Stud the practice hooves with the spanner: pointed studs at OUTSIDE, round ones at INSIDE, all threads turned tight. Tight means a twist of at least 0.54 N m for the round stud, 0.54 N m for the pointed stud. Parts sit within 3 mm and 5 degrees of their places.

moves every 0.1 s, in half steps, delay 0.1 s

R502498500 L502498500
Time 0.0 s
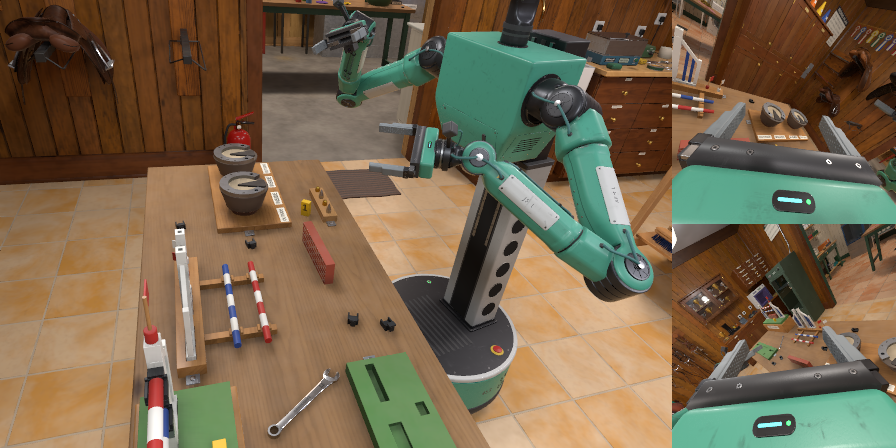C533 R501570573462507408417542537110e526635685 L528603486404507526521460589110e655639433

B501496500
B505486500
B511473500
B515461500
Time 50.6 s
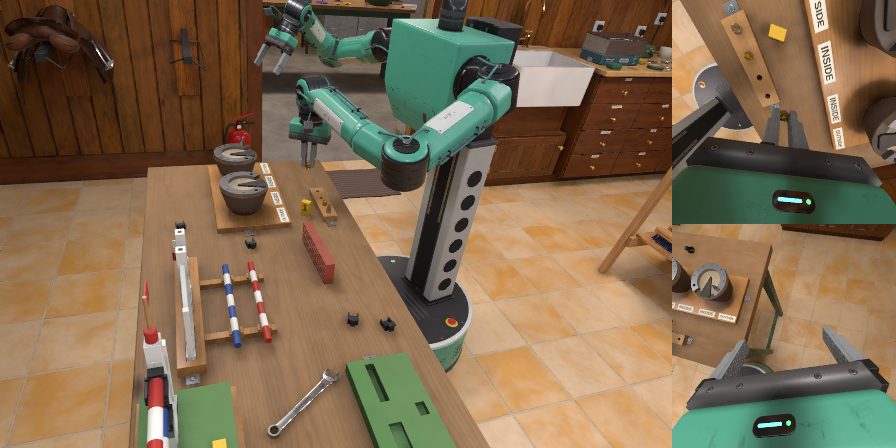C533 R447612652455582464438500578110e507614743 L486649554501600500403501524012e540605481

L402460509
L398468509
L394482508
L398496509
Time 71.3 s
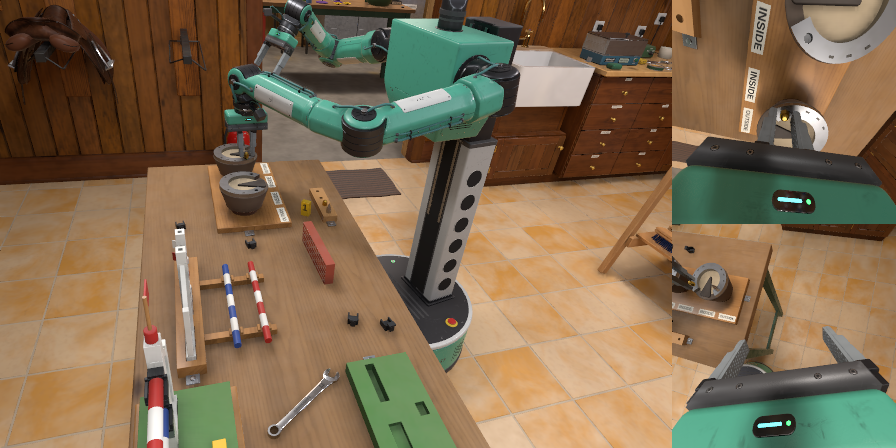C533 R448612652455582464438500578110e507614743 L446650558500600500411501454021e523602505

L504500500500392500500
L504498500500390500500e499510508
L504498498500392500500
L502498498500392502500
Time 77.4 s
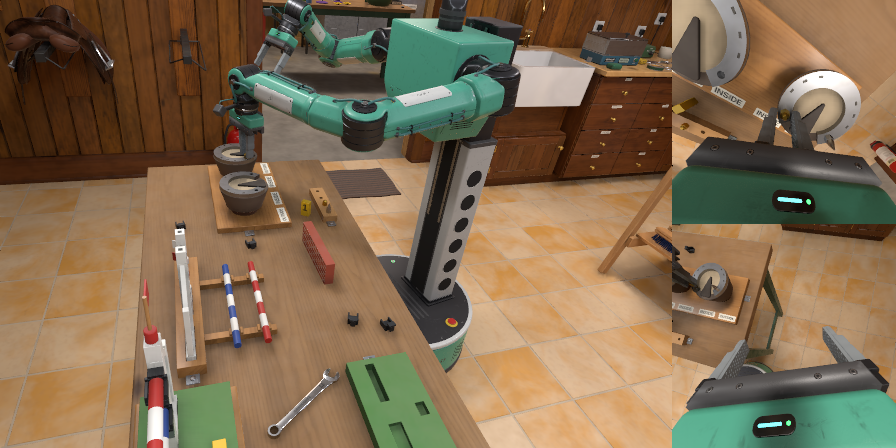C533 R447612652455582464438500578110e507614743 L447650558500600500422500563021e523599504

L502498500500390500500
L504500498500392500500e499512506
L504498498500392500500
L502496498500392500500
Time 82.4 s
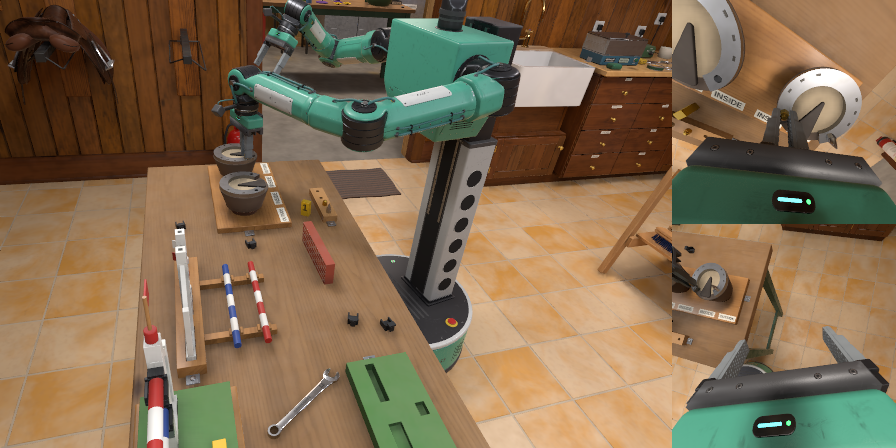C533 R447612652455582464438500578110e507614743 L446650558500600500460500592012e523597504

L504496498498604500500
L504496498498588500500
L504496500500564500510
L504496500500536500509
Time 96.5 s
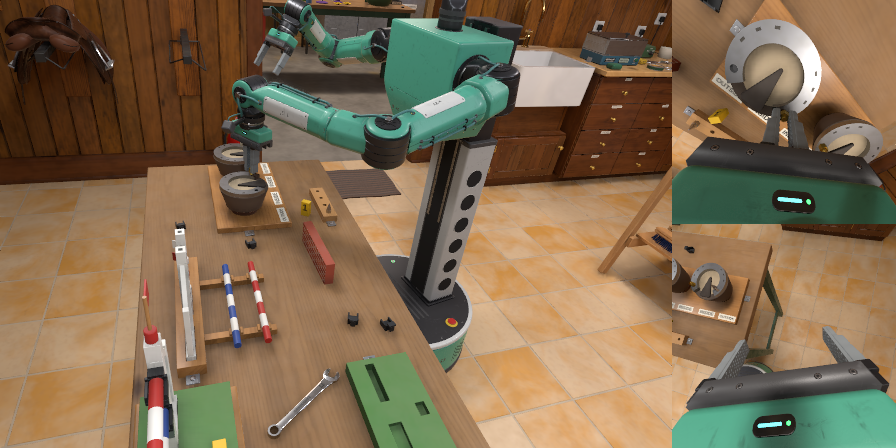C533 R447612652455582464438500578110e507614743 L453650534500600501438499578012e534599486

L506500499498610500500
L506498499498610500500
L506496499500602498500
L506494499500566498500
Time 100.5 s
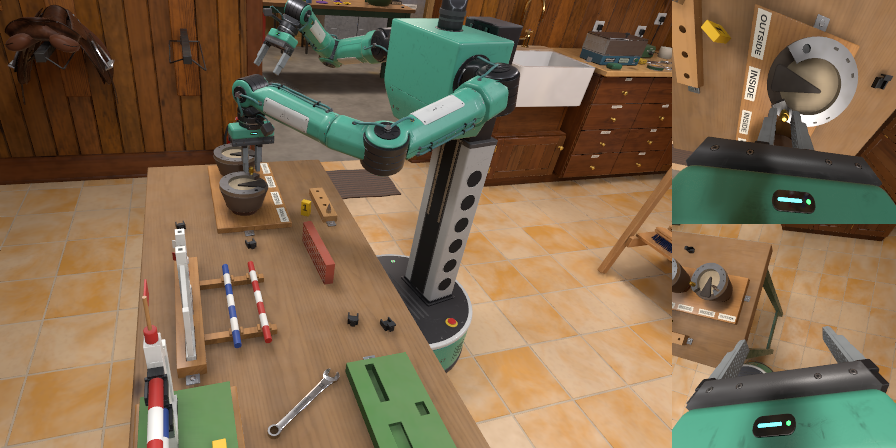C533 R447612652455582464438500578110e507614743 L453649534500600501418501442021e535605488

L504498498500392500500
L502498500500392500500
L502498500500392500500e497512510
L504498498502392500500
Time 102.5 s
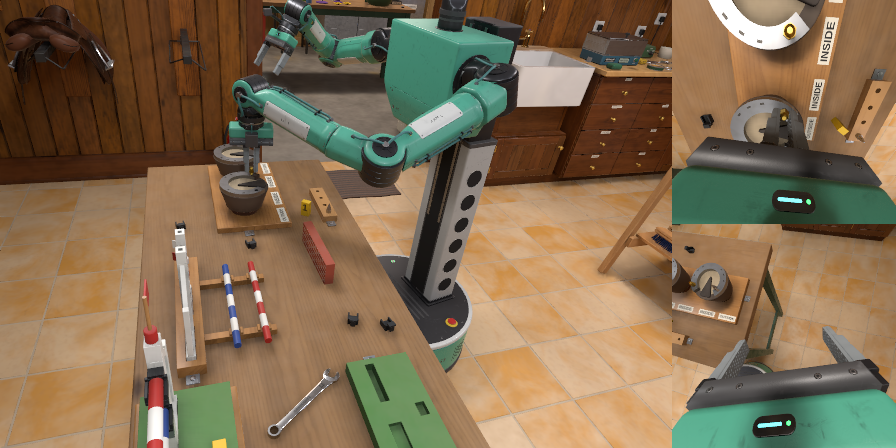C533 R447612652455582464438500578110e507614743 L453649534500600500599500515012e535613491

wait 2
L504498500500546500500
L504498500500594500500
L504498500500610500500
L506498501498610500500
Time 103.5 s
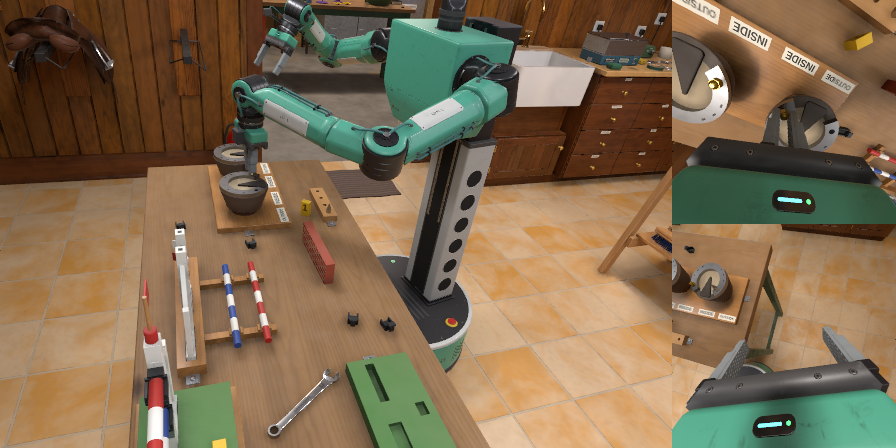C533 R447612652455582464438500578110e507614743 L453649534500600501533501406012e534607489

L508498499498610500500
L508498499498610498500e496482500
L508498499498610498500e496476498
L506498497498610498500
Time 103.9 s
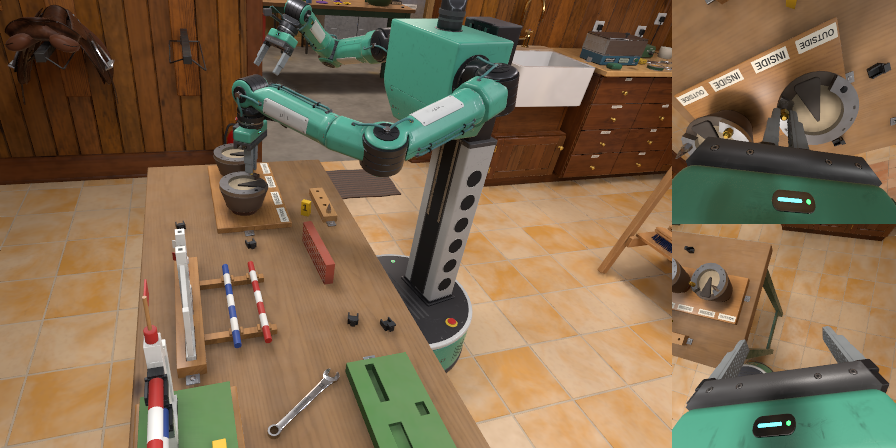C533 R447612652455582464438500578110e507614743 L453649534500600501452500412012e534603488

L506498497498610500500
L506498497498610500500
L506498497498610500500
L506498497498610500500
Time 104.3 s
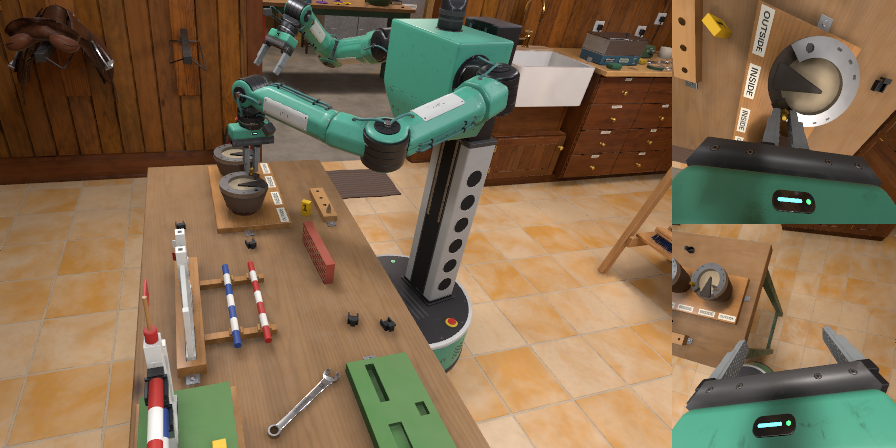C533 R447612652455582464438500578110e507614743 L453649534500600501403500477012e534601487

L504498496498610500500e498484500
L504498496498610500500
L504498496498610500500
L504498496498610500500
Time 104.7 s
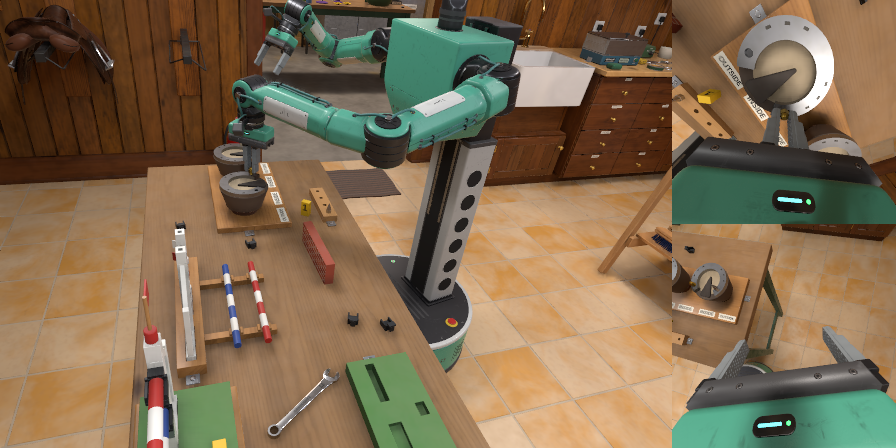C533 R448612652455582464438500578110e507614743 L453650534500600501418500557012e534599487

L502498496498610500500
L502498496498610502500e498486500
L502498496500610502500
L502498496500606500500
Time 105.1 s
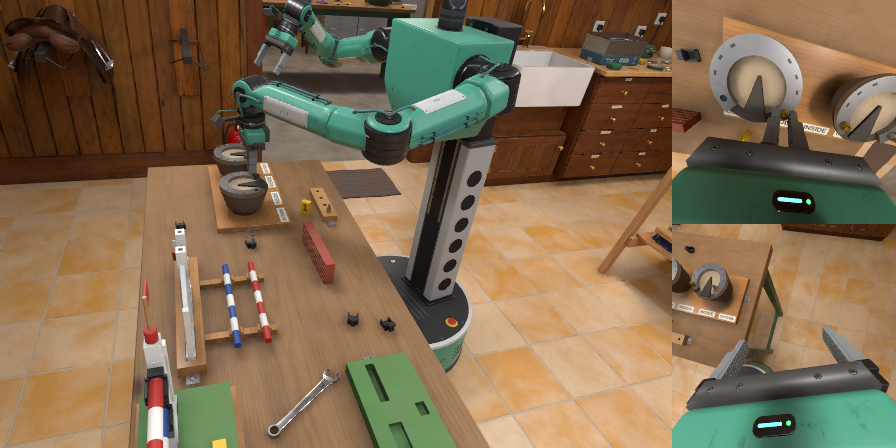C533 R448611652455582464438500578110e507614743 L454650534500600501487499599012e534597486

L502498498500582500500
L502498498500556502510
L502498498500528502509
L502498498500508500500
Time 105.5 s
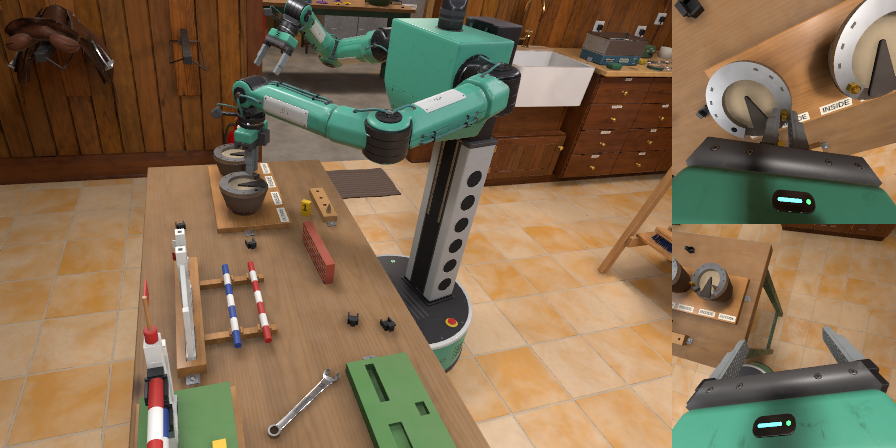C533 R447612652455582464438500578110e507614743 L454650533500600501532499595021e534596486

hold
hold
hold
L504498500500454500500e496496504
L504498500500408500500
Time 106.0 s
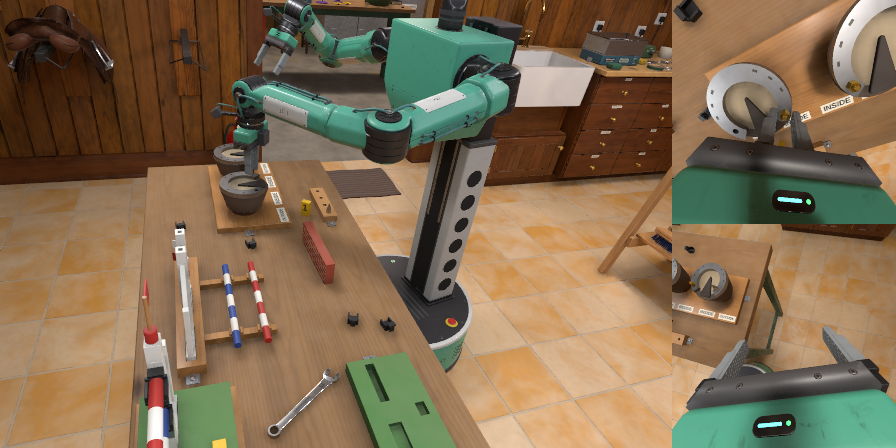C533 R447612652455582464438500578110e507614743 L454650534500600501527499596021e534596486

L502498498500392500500
L502498498500392500500
L502498500500392500500e497508506
L504498500500390500500
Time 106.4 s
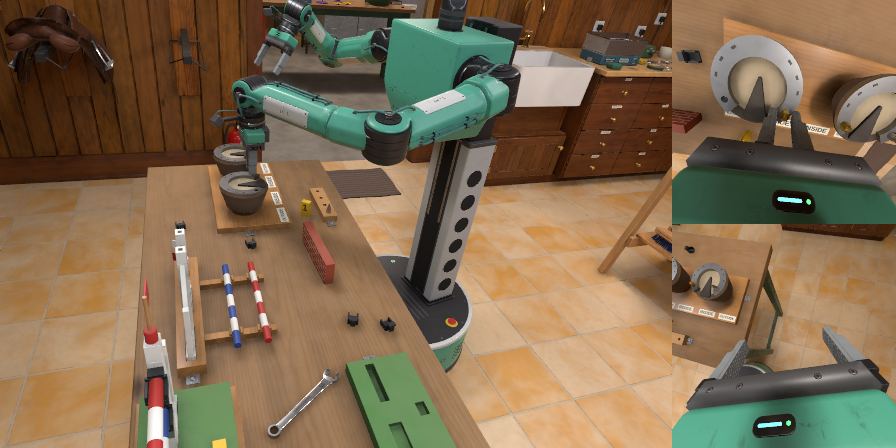C533 R447612652455582464438500578110e507614743 L453650534500600500448500586021e534598486

L504498498500392500500
L504500498500392500500e498506504
L502498500502390500500
L502498500502390500500
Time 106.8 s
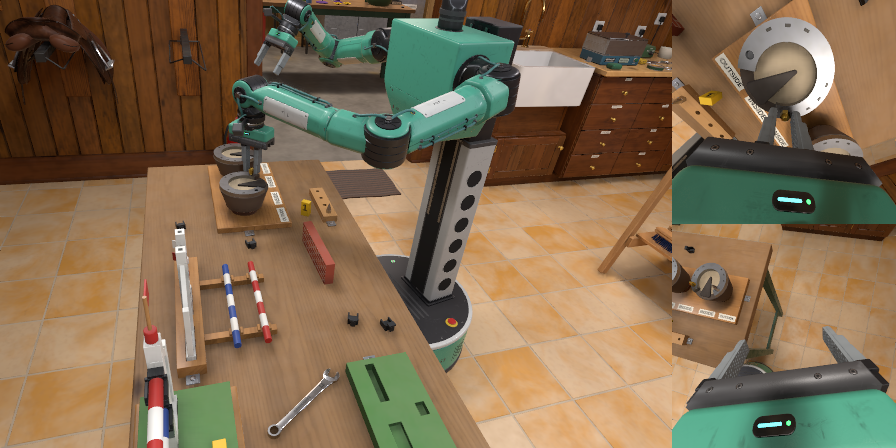C533 R448612652455582464438500578110e507614743 L454650534500600500402500519021e534600487

L502498498500392500500
L502498498500392500500
L504498500500392500500e497508506
L504500498500392500500
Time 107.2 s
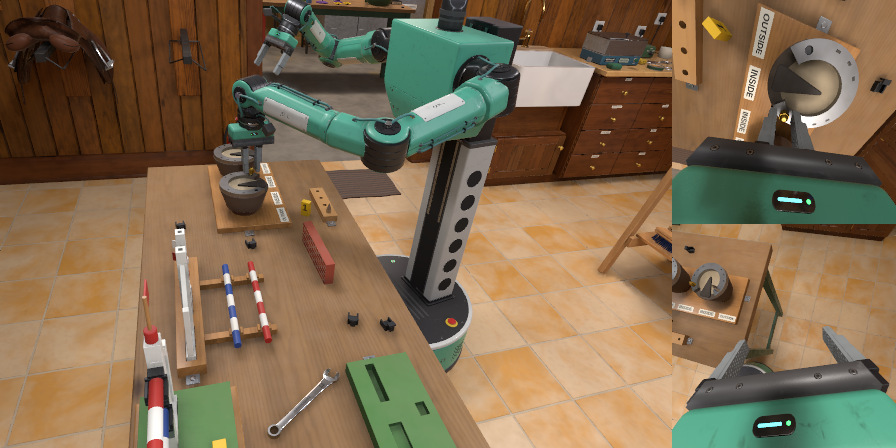C533 R447612652455582464438500578110e507614743 L453650534500600500420500440021e534603487

L502498498500392500500
L504498500502392500500
L502498498502392500500e500508504
L502498498500390500500
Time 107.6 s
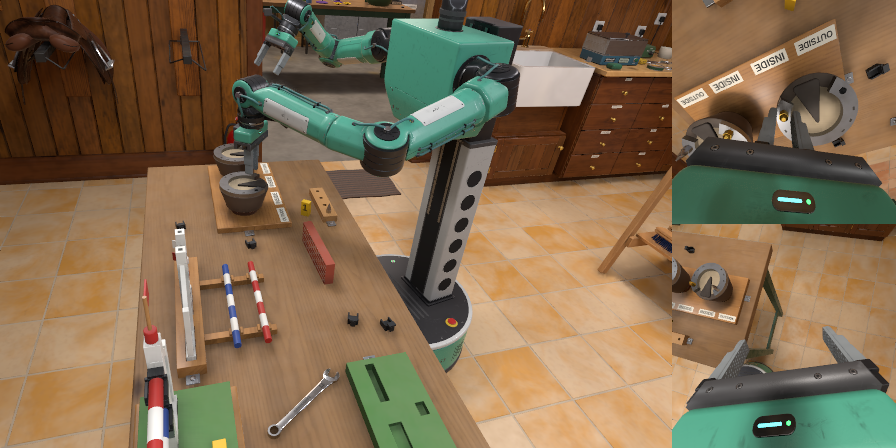C533 R447612652455582464438500578110e507614743 L454650534500600500491500400021e535606488

L504498498500392500500
L504500500502392500500
L502498498502390500500
L502498498500390500500e497514510
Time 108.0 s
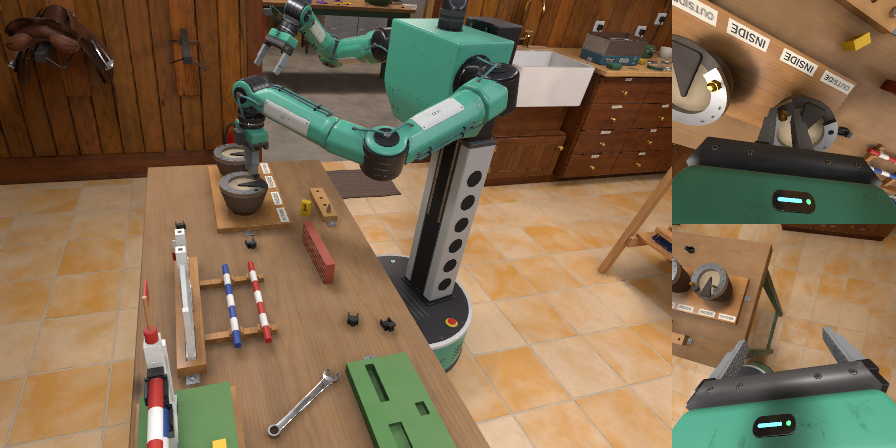C533 R447612652455582464438500578110e507614743 L454650534500600501568500427021e535610490

L504500500500392500500
L504498500500396500500
L502498500500414500500
L502498498500436500500e497504506
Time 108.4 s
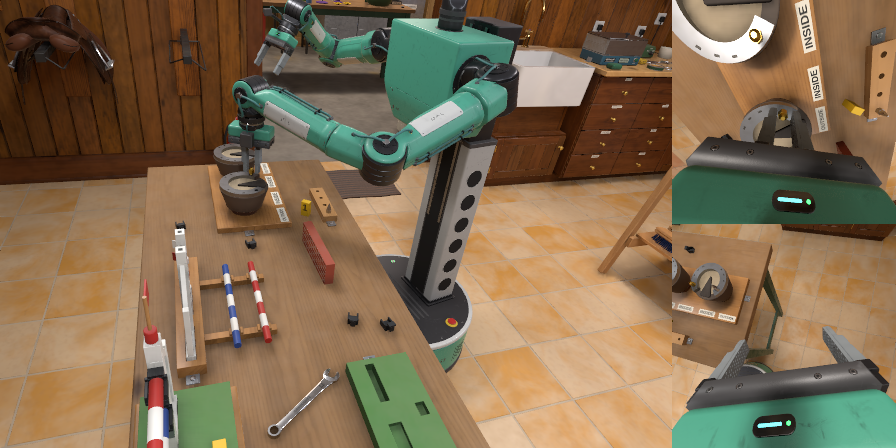C533 R448612652455582464438500578110e507614743 L454650534500600500600500498021e535614492

L504498498500466500500
hold
hold
L502498498500500500479
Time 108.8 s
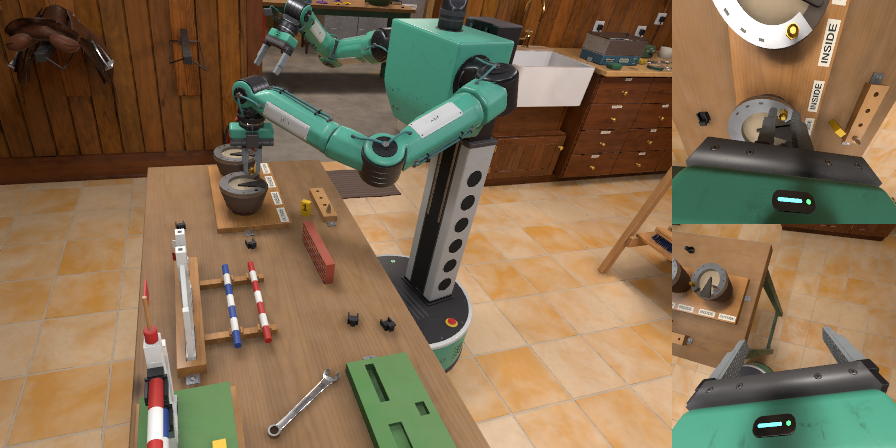C533 R447612652455582464438500578110e507614743 L454650534500600500598500519021e535613491

hold
hold
hold
hold
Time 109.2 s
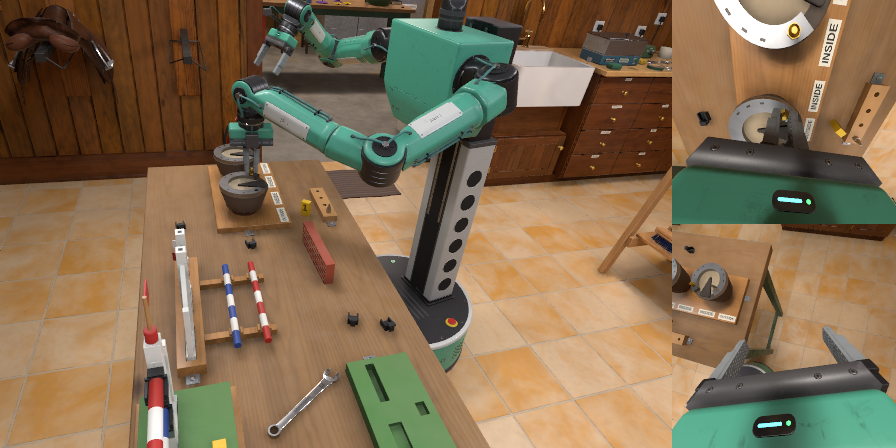C533 R447612652455582464438500578110e507614743 L453650534500600500598500520012e535613492

hold
L504498500500546500500
L504498500500592500500
L504498500500608500500
L506498501500610500500
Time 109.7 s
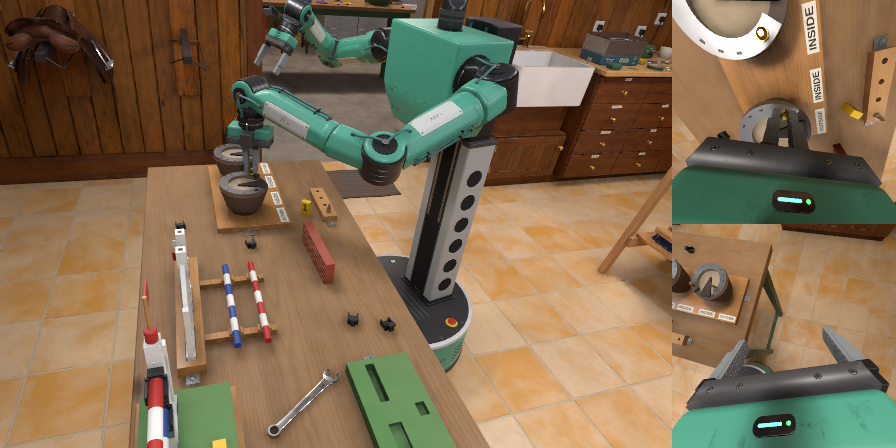C533 R447612652455582464438500578110e507614743 L453650534500600500594500466012e535611491

L506498501500612500500e499476492
L506498501500612500500
L506498501500610500500
L508498499498610500500
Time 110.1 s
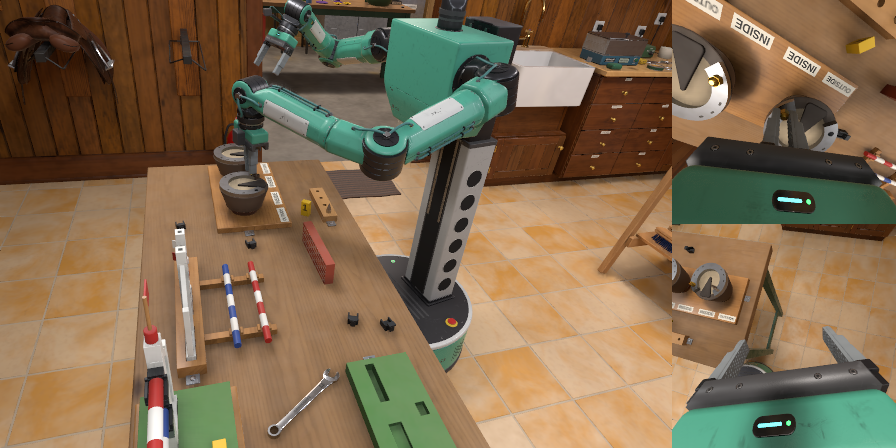C533 R447612652455582464438500578110e507614743 L453650534499600501537501407012e535607489

L508498499498610498500
L508498499498610498500
L508498499498610500500e496480498
L508498497498610500500
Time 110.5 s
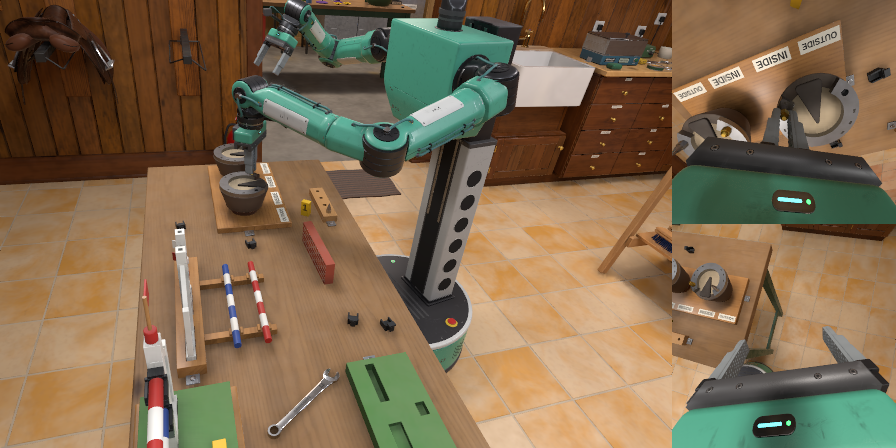C533 R447612652455582464438500578110e507614743 L453650534499600501456500410012e535604488

L506498497498610498500
L506498497498610498500
L506498497498610500500
L506498497498610500500e496484500
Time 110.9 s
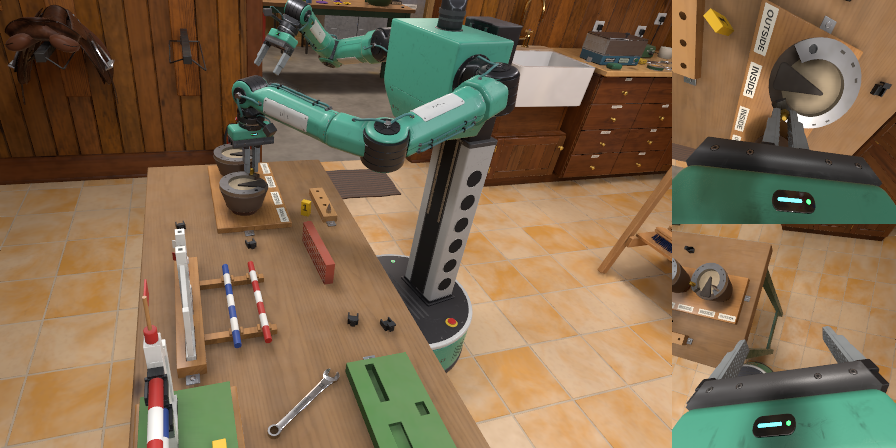C533 R447612652455582464438500578110e507614743 L453650534500600501404500473012e534602487

L507498495498610500500
L505498494498610500500
L505498494498608500500
L504498496498610502500
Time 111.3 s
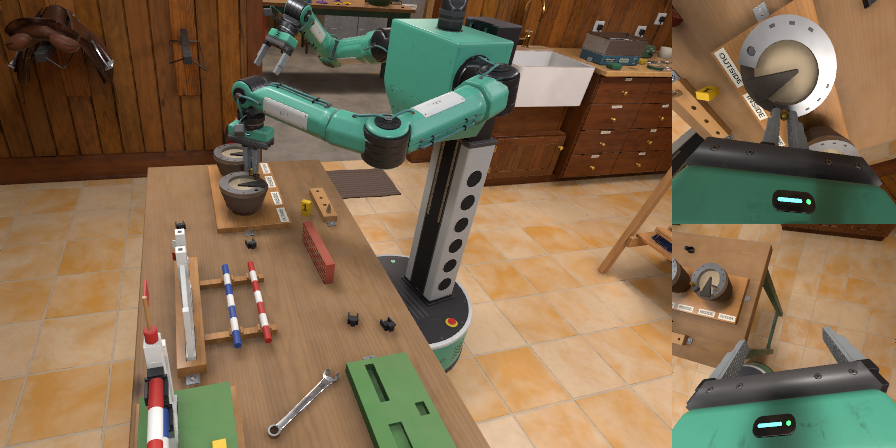C533 R448612652455582464438500578110e507614743 L453650534500600501415500552012e534599487

L502498496498610502500e496484502
L502498496498610500500
L502498496498610500500
L502498496500606502500
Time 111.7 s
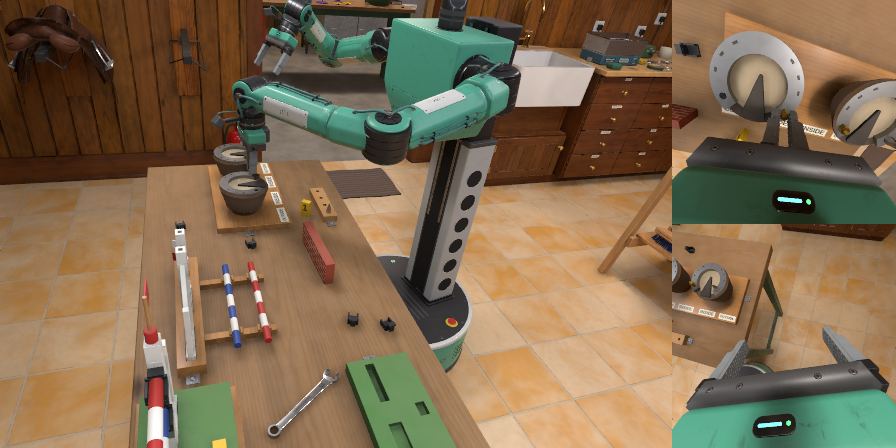C533 R448612652455582464438500578110e507614743 L454650534501600500482500598012e534597486

L502498498500588502500
L502498498498564502510
L502496498500534500509
L502496498500510500500
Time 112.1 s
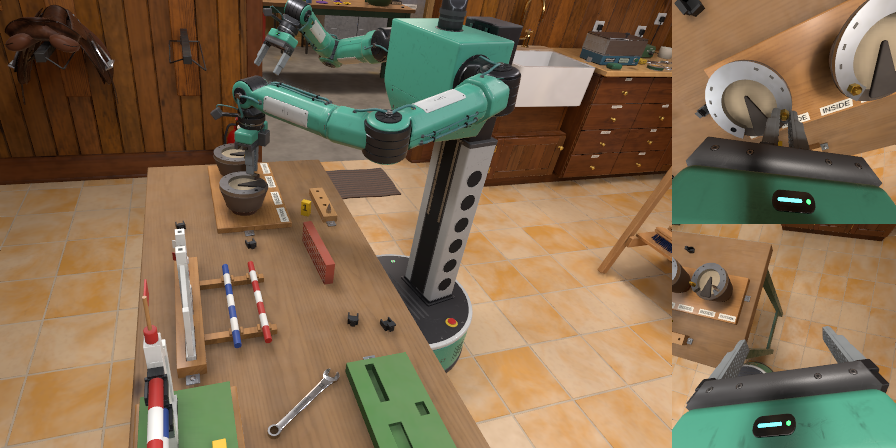C533 R447612652455582464438500578110e507614743 L454650533500600500531499595021e534597486

L502498500
hold
hold
hold
L502498500500454500500e500498502
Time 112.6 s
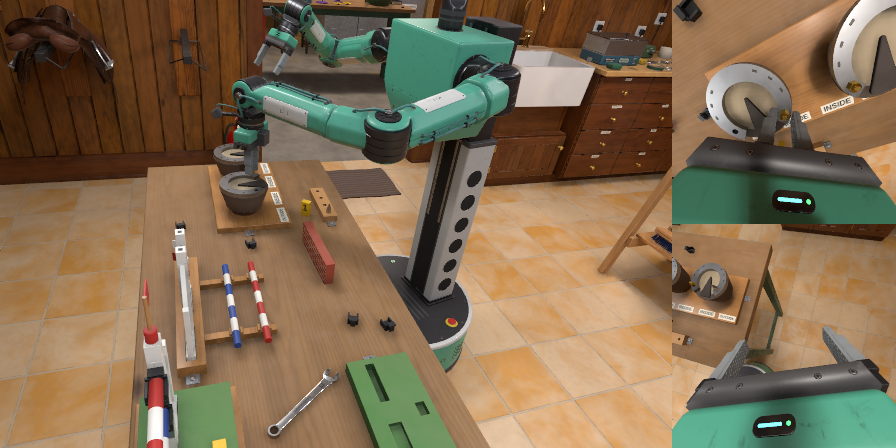C533 R447612652455582464438500578110e507614743 L453650534500600500532500595021e534596486

L502498498500408500500
L504498498500392500500
L504498500502390500500e500506502
L504498498500392500500
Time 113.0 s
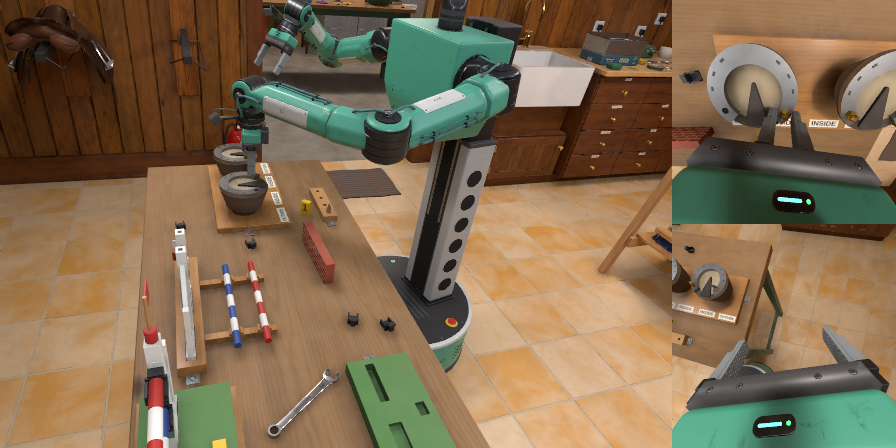C533 R447612652455582464438500578110e507614743 L454650534500600500466500594021e534597486

L502498498500392500500
L502500500500392500500
L502498500500390500500e500508504
L504498498500392500500
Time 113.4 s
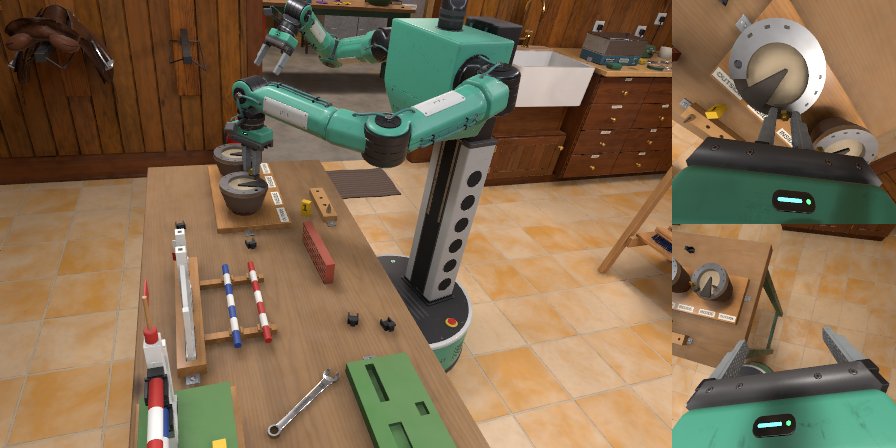C533 R447612652455582464438500578110e507614743 L453650534500600500408500538021e534599487

L504498498500392500500
L502498498502392500500
L502498500502392500500e497510506
L502498500500390500500
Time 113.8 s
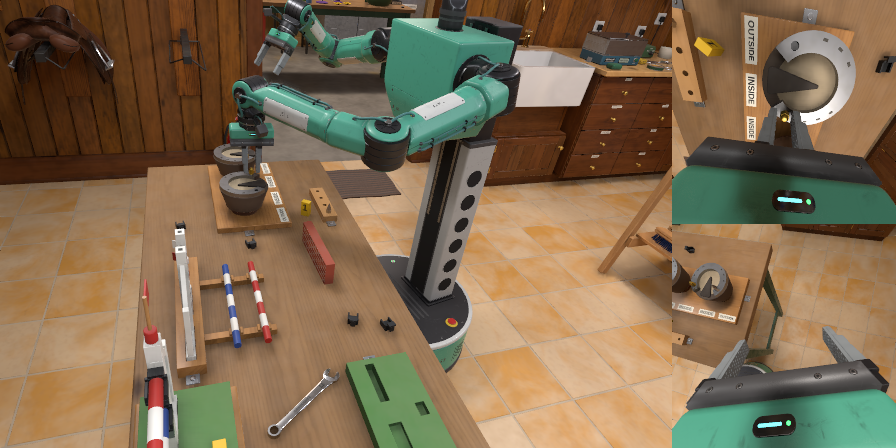C533 R448612652455582464438500578110e507614743 L454650534500600501409501457021e534602487

L504498498500392500500
L504500498500392500500e497510506
L502498498500390500500
L502498498500392500500
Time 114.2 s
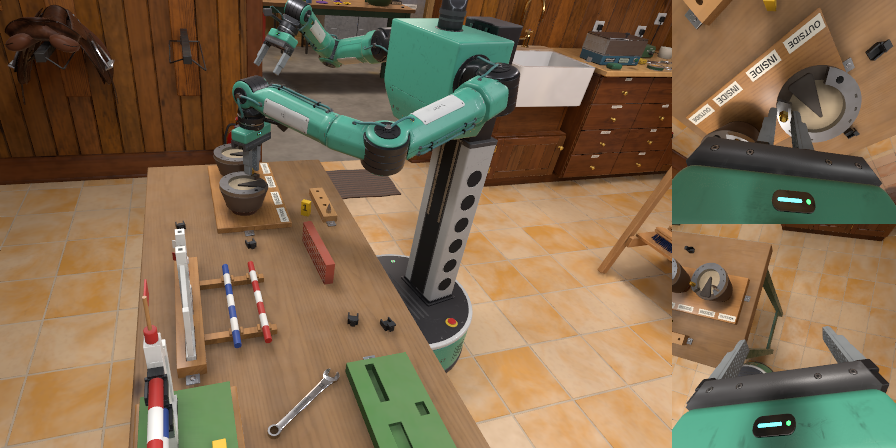C533 R448612652455582464438500578110e507614743 L454650534500600500471500404021e534605488

L504500498502392500500
L504498500502392500500e499514506
L502498500500392500500
L502496498500392500500
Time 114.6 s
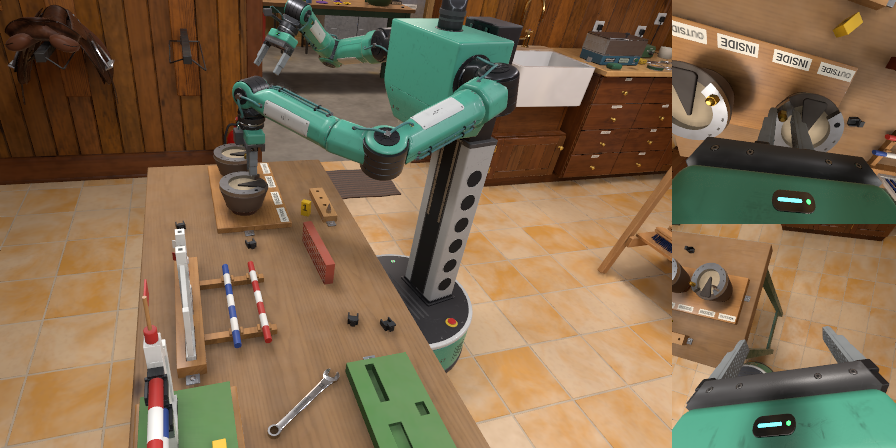C533 R448612652455582464438500578110e507614743 L454650534500600500552500414021e535608489

L504498498500392500500e499516508
L504500500500392500500
L502498500500394500500
L502498498500412500500e499512508
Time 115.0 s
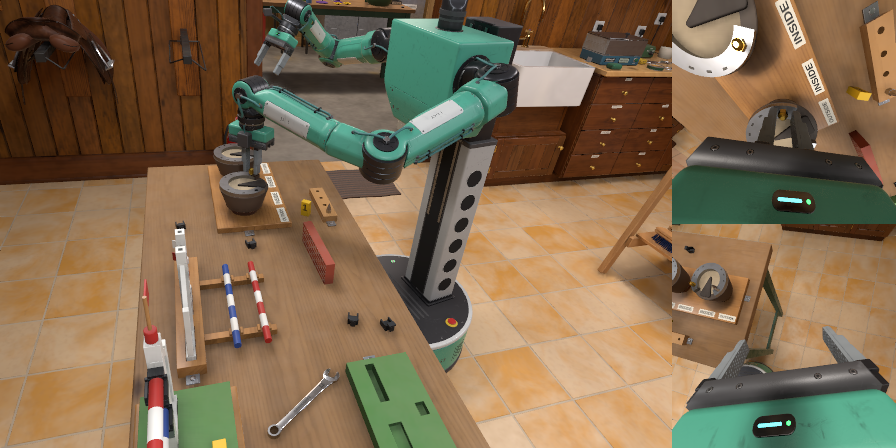C533 R448612652455582464438500578110e507614743 L454650534500600500598500480021e534612491

L502500498500436502500
L502498498500466502500
hold
hold
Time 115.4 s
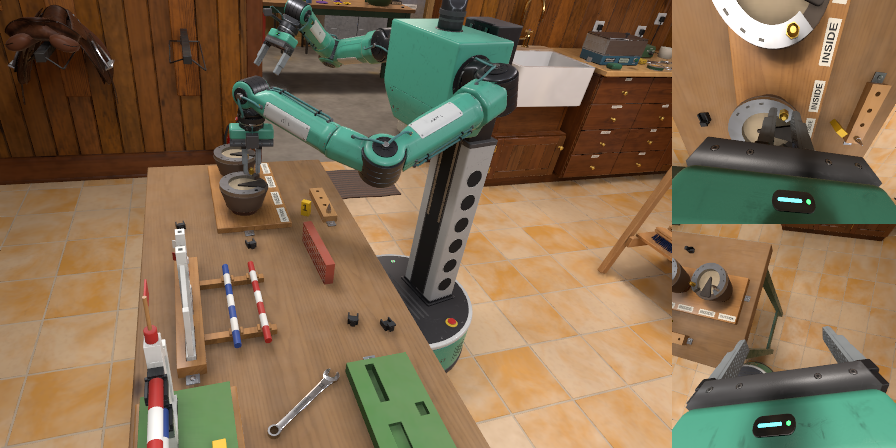C533 R447612652455582464438500578110e507614743 L453650534500600500598500520021e535614491

L504498500500500500479
hold
hold
hold
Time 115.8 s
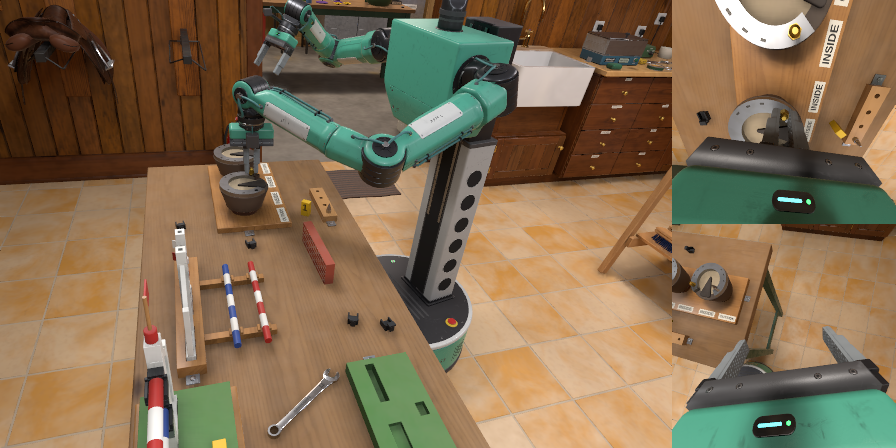C533 R447612652455582464438500578110e507614743 L453650534500600500598500521012e535614491

hold
hold
L504498498500548500500
L504498498500594500500
L504498498500608500500
